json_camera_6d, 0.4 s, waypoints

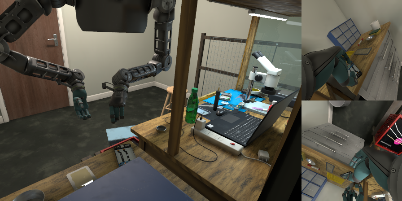R -306 51 826, 51 35 -79, -4 92 39, 31, tips 15 24 125, 21 69 125, 4 69 125, -12 70 122. L -148 97 761, -2 100 5, -6 -5 100, 17, tips 17 -25 106, 17 -70 107, 6 -44 74, -10 -40 66. Base. Camera 516, 4 -92 -39
{"right": {"position": [-0.306, 0.051, 0.826], "rotation": [-0.862, 0.163, -0.481, -0.040, 0.922, 0.385], "gripper": 0.031, "thumb": [0.015, 0.024, 0.125], "index": [0.021, 0.069, 0.125], "middle": [0.004, 0.069, 0.125], "ring": [-0.012, 0.070, 0.122]}, "left": {"position": [-0.148, 0.097, 0.761], "rotation": [-0.998, -0.020, -0.057, -0.056, -0.046, 0.997], "gripper": 0.017, "thumb": [0.017, -0.025, 0.106], "index": [0.017, -0.070, 0.107], "middle": [0.006, -0.044, 0.074], "ring": [-0.010, -0.040, 0.066]}, "base": [0.000, 0.000, 0.000]}

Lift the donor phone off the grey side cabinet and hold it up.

{"right": {"position": [-0.306, 0.050, 0.828], "rotation": [-0.864, 0.167, -0.475, -0.037, 0.920, 0.391], "gripper": 0.031, "thumb": [0.015, 0.024, 0.125], "index": [0.021, 0.070, 0.125], "middle": [0.004, 0.070, 0.125], "ring": [-0.012, 0.070, 0.122]}, "left": {"position": [-0.147, 0.096, 0.763], "rotation": [-0.998, -0.018, -0.057, -0.056, -0.048, 0.997], "gripper": 0.017, "thumb": [0.017, -0.025, 0.106], "index": [0.017, -0.069, 0.107], "middle": [0.006, -0.044, 0.075], "ring": [-0.010, -0.040, 0.065]}, "base": [0.023, -0.058, 0.135]}
